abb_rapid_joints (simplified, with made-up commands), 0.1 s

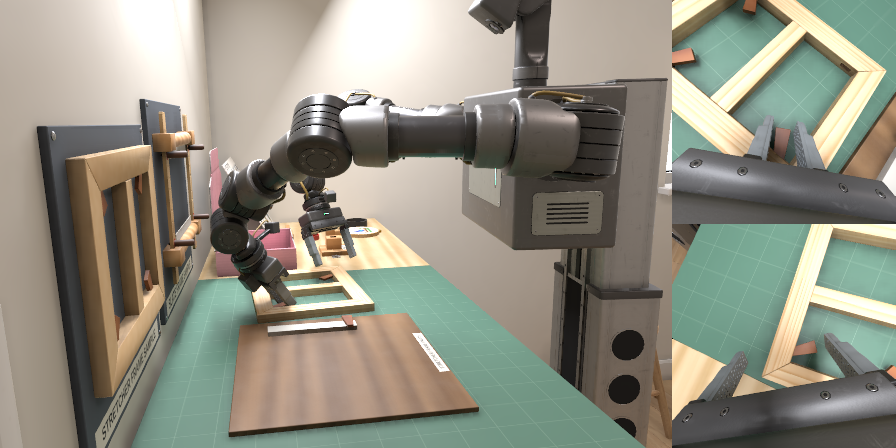R joints 106 43 -125 110 -52 29 -154, 429 -239 56, -31 35 -88, 74 67 0, 104. L joints 96 -4 -132 59 -33 57 -146, 539 -31 20, -44 -37 -82, -64 77 0, 29. Torso joints 703. Base. Camera 434 1032 388, -1 -98 -19, -100 1 -3
T_ROB_R: MoveAbsJ [106.4,42.6,-124.7,109.8,-51.9,29.4,-154.0], v10, fine, tool0;
T_ROB_R: g_MoveTo 104.2;
T_ROB_L: MoveAbsJ [95.7,-4.2,-131.9,59.3,-33.2,57.1,-145.9], v10, fine, tool0;
T_ROB_L: g_MoveTo 28.5;
Set_torso [702.7];
Set_base [0.0,0.0,0.0];

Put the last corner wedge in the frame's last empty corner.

T_ROB_R: MoveAbsJ [106.4,42.6,-124.7,109.9,-51.9,29.3,-153.9], v10, fine, tool0;
T_ROB_L: MoveAbsJ [97.1,-3.6,-131.4,60.6,-33.6,57.4,-145.5], v60, fine, tool0;
T_ROB_L: g_MoveTo 33.9;
